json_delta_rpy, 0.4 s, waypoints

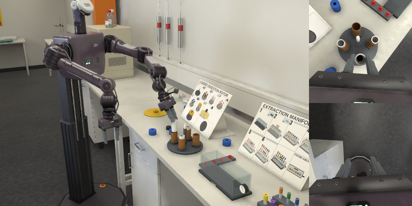R 556 -304 142, 0 0 -100, -37 -93 0, 53. L 706 55 164, 45 4 -89, 7 -100 0, 29. Base. Camera 1566 -1317 810, -56 77 -32, 81 58 -2

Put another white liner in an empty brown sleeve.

{"right": {"position": {"x": -0.1, "y": 0.2, "z": 0.1}}, "left": {"position": {"x": -0.3, "y": -0.3, "z": -13.4}, "grip": 0.00}, "base": {"forward": -0.2, "left": 0.1, "turn_left": 0.0}}
